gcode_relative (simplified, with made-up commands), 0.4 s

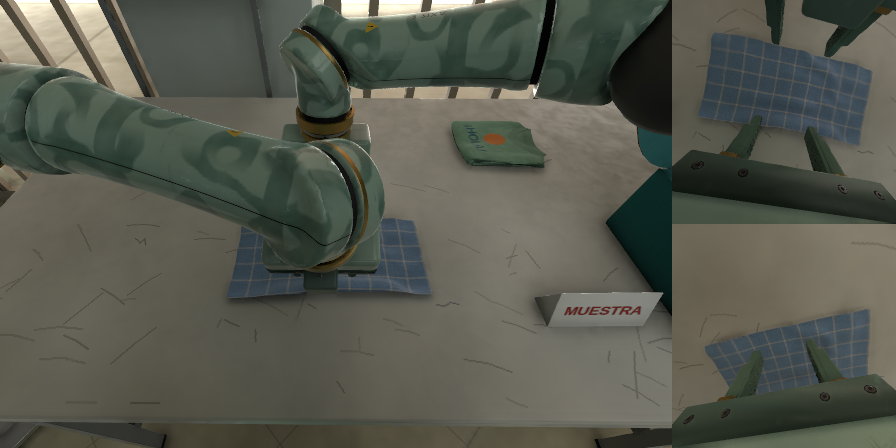R 553 13 66, -3 0 -100, 1 -100 0, 60. L 434 15 65, 34 0 -94, 0 -100 0, 60. Base. Head 0 50. Camera 214 0 415, 64 0 -77, 0 -100 0

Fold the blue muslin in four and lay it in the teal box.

T1 G91 G1 X-2.3 Y1.0 Z-27.3
T2 G91 G1 X2.2 Y-4.1 Z-24.4
